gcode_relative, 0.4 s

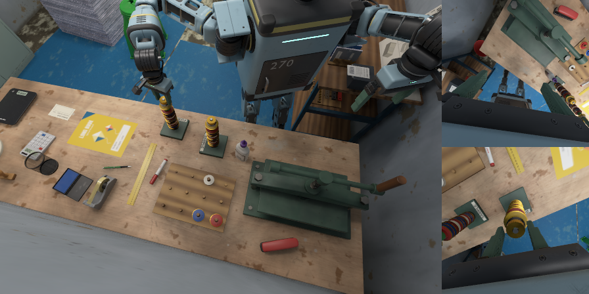R 87 -548 246, 1 0 -100, -62 -78 -1, 46. L 426 61 497, 0 0 -100, 0 -100 0, 110. Base. Camera 694 -418 985, -42 7 -91, 20 98 -1

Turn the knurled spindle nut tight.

T1 G91 G1 X-0.2 Y0.1 Z-0.5 A-0.3 B0.5 C45.0 S46.0
